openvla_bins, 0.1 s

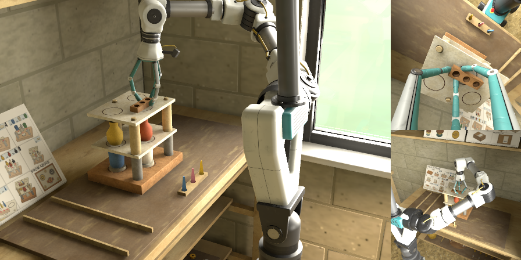R -159 -100 1716, -9 90 42, -47 33 -82, 30, tips 0 -19 198, 19 11 199, -19 11 199. Base. Camera 887, -2 -91 -41

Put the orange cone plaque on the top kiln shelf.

128 128 128 128 128 128 44 128 126 128 130 129 128 127 128 127 128 128 128
